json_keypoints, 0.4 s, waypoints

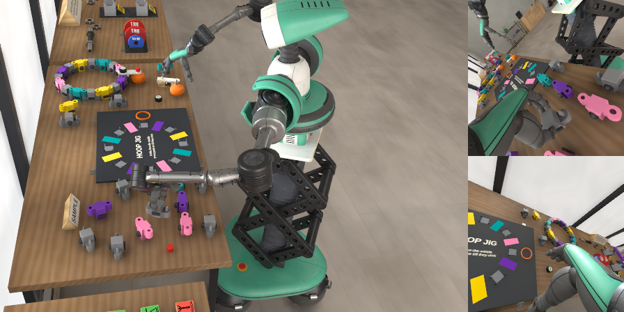R 495 -79 226, 0 0 -100, 100 0 0, 96, tips 15 -12 123, 21 106 124, 4 106 125, -13 107 122, -28 104 102. L 317 494 88, 1 0 -100, -10 99 0, 31, tips 15 -24 124, 24 -69 125, 7 -70 125, -9 -41 58, -21 -41 52. Base. Camera -190 1517 1187, 20 -76 -62, -95 -31 8
{"right": {"points": [495.3, -79.2, 346.3, 437.2, -79.2, 226.3, 553.2, -79.2, 226.2], "thumb": [14.9, -12.0, 123.1], "index": [21.1, 105.6, 124.2], "middle": [3.9, 106.3, 125.3], "ring": [-12.6, 106.7, 121.6], "little": [-28.1, 104.4, 102.2]}, "left": {"points": [315.2, 493.5, 207.6, 314.0, 519.2, 87.7, 319.2, 468.9, 87.5], "thumb": [15.4, -23.9, 123.8], "index": [23.9, -69.4, 125.0], "middle": [6.6, -69.5, 125.2], "ring": [-9.5, -40.9, 57.6], "little": [-21.5, -40.6, 52.4]}, "base": [0.0, 0.0, 0.000]}

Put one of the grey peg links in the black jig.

{"right": {"points": [495.6, -79.7, 346.1, 437.5, -79.7, 226.2, 553.5, -79.6, 226.1]}, "left": {"points": [385.7, 435.8, 250.4, 386.8, 453.4, 130.4, 386.6, 417.9, 130.4], "thumb": [17.2, -45.9, 117.9], "index": [22.7, -58.0, 122.1], "middle": [6.1, -58.0, 121.3], "ring": [-10.5, -41.8, 56.7], "little": [-21.8, -41.4, 50.8]}, "base": [-0.1, -0.1, 0.000]}
